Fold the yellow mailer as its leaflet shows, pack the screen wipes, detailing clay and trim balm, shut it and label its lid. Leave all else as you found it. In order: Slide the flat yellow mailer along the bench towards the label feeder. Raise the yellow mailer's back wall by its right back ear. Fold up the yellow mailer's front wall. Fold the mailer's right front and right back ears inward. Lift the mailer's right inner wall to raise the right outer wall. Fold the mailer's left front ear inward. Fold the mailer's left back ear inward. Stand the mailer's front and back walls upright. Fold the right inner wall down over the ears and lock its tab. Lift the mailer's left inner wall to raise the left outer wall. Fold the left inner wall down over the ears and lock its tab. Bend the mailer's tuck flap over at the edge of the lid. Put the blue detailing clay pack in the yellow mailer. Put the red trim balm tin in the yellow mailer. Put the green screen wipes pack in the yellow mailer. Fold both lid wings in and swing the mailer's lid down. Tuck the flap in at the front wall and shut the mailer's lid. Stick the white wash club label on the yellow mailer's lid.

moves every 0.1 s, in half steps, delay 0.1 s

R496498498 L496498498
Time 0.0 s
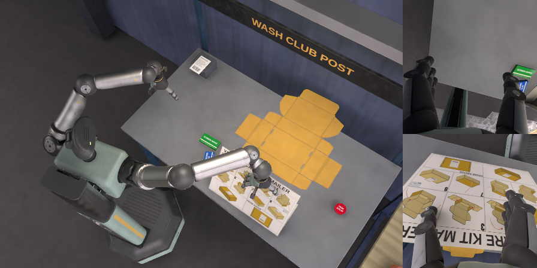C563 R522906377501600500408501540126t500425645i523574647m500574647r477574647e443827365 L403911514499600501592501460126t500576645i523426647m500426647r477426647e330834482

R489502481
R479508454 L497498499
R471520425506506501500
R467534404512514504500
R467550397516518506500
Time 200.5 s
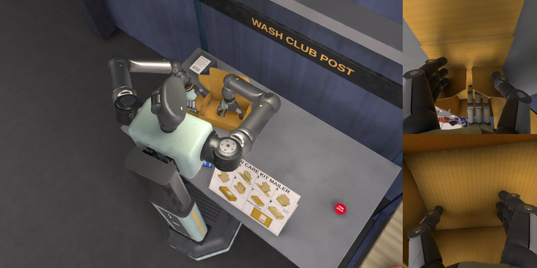C563 R491959505500600501409500541104t500437645i523561647m500559646r477562646e536856456 L452952518530594483555497583085t500552645i523450647m500449647r477449647e364856526

Rm500503500r500498500 L559502472507500510500
Rt500508502i500497500m500503501 L555502475505500511500
L547500480504498509500
Rr500498501 L533496485504498507500
L515488494t500501501
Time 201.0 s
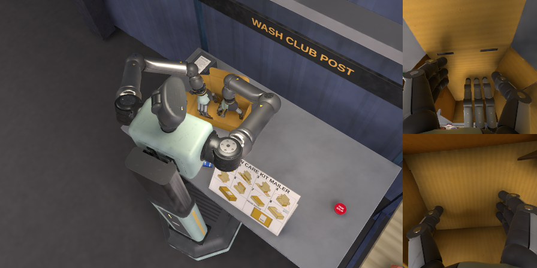C563 R491959505500600501409499541104t500438645i523560646m500560647r477560646e536856456 L465953512522597489555497584085t500552645i523450647m500449647r477449647e381858527

Rr500499500 L501470502499500498500
Ri500501500m500503500 L490442507496500493500r500499499
L476424511492500488500t500501500e444458506
L462420519491500487500
L462438519491500490500
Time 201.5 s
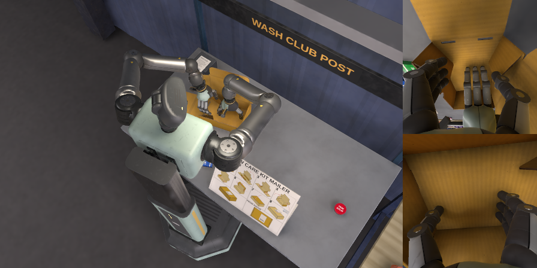C563 R491959505500600501409500541104t500438645i523559646m500560647r477560646e536856456 L463939513528595486555496584086t500553645i523450647m500449647r477449646e370850528

Rt500507501 L481468511
Lr500500501
L503500501
Lt500499500
Ri500501500r500499501 Lr500501500
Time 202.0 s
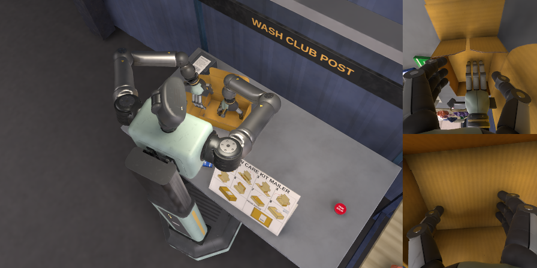C563 R492959505500600500409500541104t500439645i523560646m500560646r477560646e536856456 L459933515531594483555497584086t500553645i523450647m500449647r477448647e366848528

hold
hold
L477494498489476498500t500497500i500503500m500503500r500502500
L454488497479450497500t500493500i500506500m500507500r500505500
Ri500501501 L441486499473442499500t500490500i500510500m500510500r500509500
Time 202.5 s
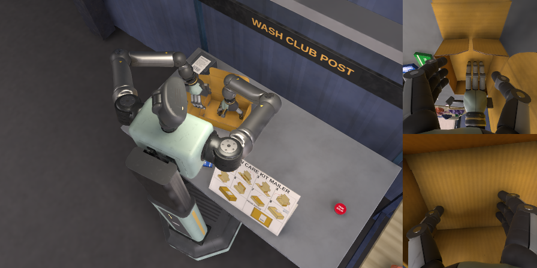C563 R492959505500600501409499541104t500439645i523560646m500560647r477560646e536856456 L454931515535592482538504592082t500551645i523452647m500452647r477450647e357848525

Rt500506502 L443490502471442500500t500490500i500510500m500510500r500511500
L446496510472444502500t500492500i500505500m500505500r500505500
Rm500502500 L448498516469444501500i500504500m500504500r500505500
Ri500502500m500499500 L450504522467444501500t500503500r500502500
Rm500498500 L450510529467446501500t500490498i500509499m500509499r500510499
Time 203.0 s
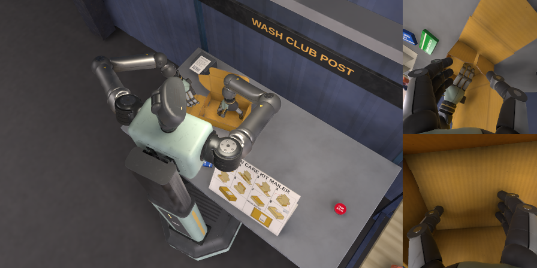C563 R491959505499600501409499541106t500438645i523559647m500562647r477560647e536856456 L439930518546586478485532594063t500542645i523461647m500461647r477460647e337847516

Ri500503500 L450516534466446504500t500498500i500501500m500501500r500502500
L453520537463446503500t500491499i500504500m500504500r500504500
Rm500499500 L458528538463450503500t500502500i500497500m500497500r500497500
L458538538462450504500t500502500r500498500e487502487
Rm500499500 L464546536462450504500e497510495
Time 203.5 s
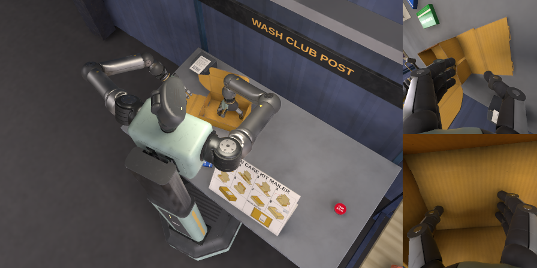C563 R491959505500600501409499541105t500438645i523559647m500561647r477560647e536856456 L426937527556579474444559559057t500538645i523463647m500463646r477463646e329847509

Ri500504500m500499500 L469552533463454503500e502520496
L476558521473468503500e507522500
Rm500499500r500500501 L483554514487484502500
L493546507496494501500
L503534501500498500500
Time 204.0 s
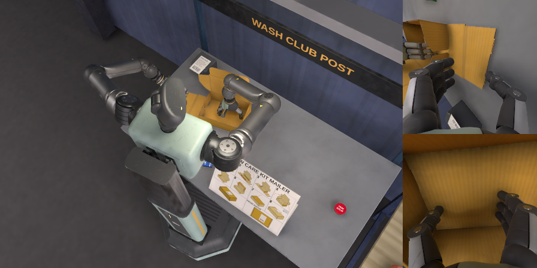C563 R491959505500600501409499541104t500438645i523559647m500560647r477560647e536856456 L420951533561574473432567529059t500539645i523462646m500462646r477463646e331853510

Rt500507501i500505499 L511520495
L519510489500500500500
Rt500507501 L535504484
Ri500500499 L544502483t500503501
Ri500497500m500501500r500501500 L536496485501500502500
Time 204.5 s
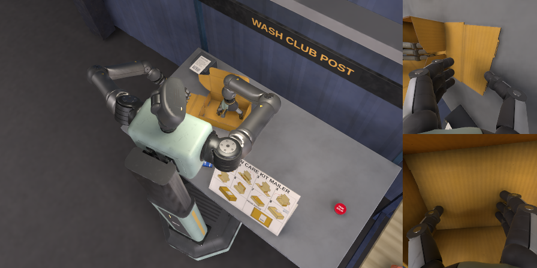C563 R491959505500600502409499541104t500438645i523563646m500559647r477559647e537856456 L425953531561575474430566529060t500540644i523462646m500462646r477462646e333855511

L530494487501502502500t500501501
Rt500509502i500498501 L525494488501502502500t500498501
L524490489502502503500t500495501
L522486490504502509500t500491501
Rt500509502 L525482490505502511500t500487500
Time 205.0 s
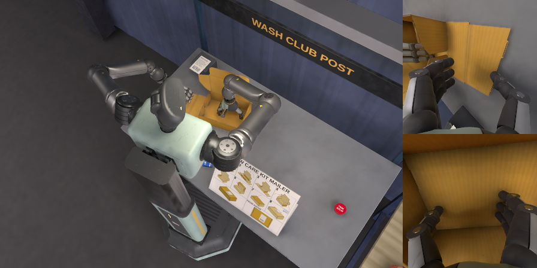C563 R491959505500600501409499541104t500438645i523561646m500559646r477559646e537856456 L428950530554581477425558531070t500550645i523462646m500462646r477462646e335854512

Rr500502501 L528478488507502514500t500484500
L534476486507502517500t500482500
Rm500502501 L539476483509502520500t500480499
Rt500509502i500498500 L544478483509502520500t500477499
L549482479509502520500t500475498
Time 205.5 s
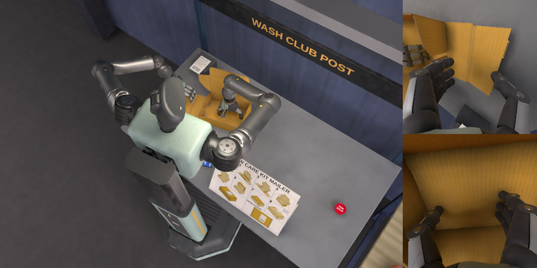C563 R491959505500600501409499541104t500438645i523560647m500560647r477559647e537856456 L432945528534593485415538536071t500551645i523462646m500462646r477462646e342852518

Ri500499500m500502500 L552484477510502522500t500473498
Rt500509502 L556490476509502520500t500471497e581504534
Ri500501500r500503500 L545494481506502513500t500469497e567502525
L500486500497502492500t500468496e477488494
Rm500502500 L449484525487502470500t500469496
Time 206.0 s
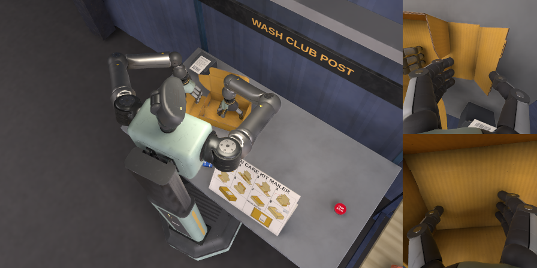C563 R492959505500600501409499541104t500439645i523560647m500560647r477560647e536856456 L437940526517598492409519538058t500538645i523462646m500462646r477462646e355851524

Rr500502500 L421506534481502457500t500478496
Rm500501500r500501500 L423530533481500455500t500507501
L448556523485500460500t500517503
Rt500507502m500501500 L476568511488500467500t500520503
Rm500501500 L495546503492500481500
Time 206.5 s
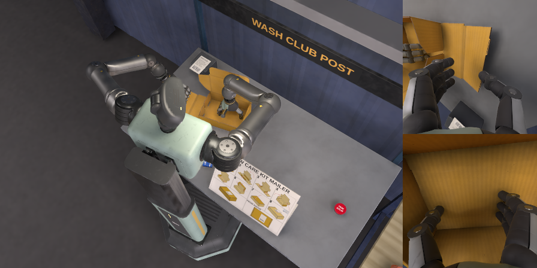C563 R492959505500600501409500541104t500439645i523560646m500561647r477561647e536856456 L423949532550584478423555533053t500532644i523462646m500462646r477462646e334852512

Rr500501500 L498518501
hold
hold
Rt500507501m500501500
hold
Rr500501500 L502502499
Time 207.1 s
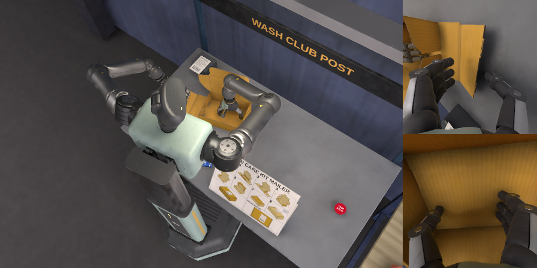C563 R492959505500600501409500541104t500439645i523560646m500560646r477560646e536856456 L423952532552582477425557532059t500539645i523462646m500462646r477462646e333853511

Rt500506501
hold
Rm500501500
hold
Ri500500501
L514504495
Rm500500501 L536510485
L551506480
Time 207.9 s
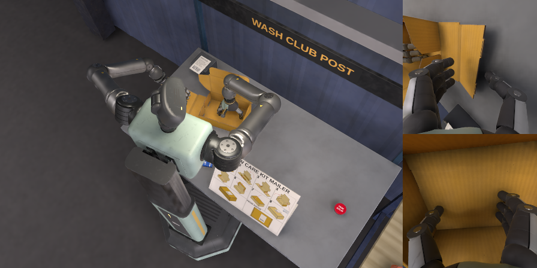C563 R491959505500600501409499541104t500438645i523560647m500560646r477560646e536856456 L425953531552582477425557532059t500539645i523462646m500462646r477462646e335854512

Ri500501501 L558492478
Rt500506502 L553480479
L544474483499500496500
Ri500501500r500499500 L538466484497500492500
Rm500501500 L538456484496500491500e501488504
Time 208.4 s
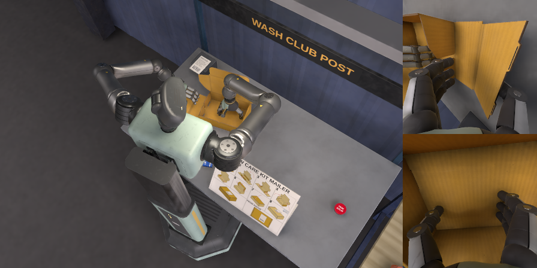C563 R491959505499600500409499541104t500438645i523559647m500560647r477561646e536856456 L438949526554581476426559532060t500540645i523462646m500462646r477462646e339856514

L540450485496500491500
Ri500502500 L542450484495500489500
L545456481494500487500t500496501
Ri500503500 L550462481494500487500
L551470480494500487500t500495501
